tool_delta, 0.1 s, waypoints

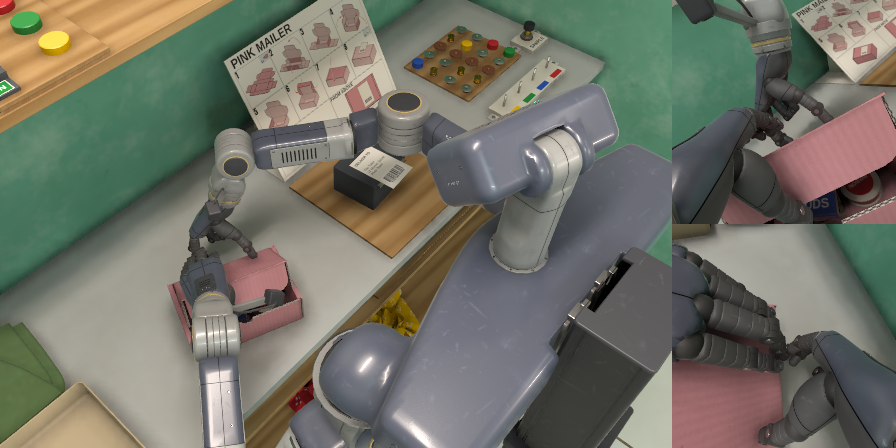R -215 1029 754, 34 91 -23, -93 37 8, 83, tips 12 -5 123, 25 91 126, 6 93 125, -10 40 66, -21 39 59. L -212 1008 677, 1 91 42, 39 39 -83, 96, tips 14 10 123, 21 -106 124, 4 -106 125, -12 -107 122, -28 -104 102. Base. Camera 1117, 0 78 63, 100 1 0

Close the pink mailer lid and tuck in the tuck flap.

R501500511487503501486t504506502i499502500m500500500r500500500l500500500 L501504499500500500500t502498501i500500500m498500500r500500500l499499500 B500500500
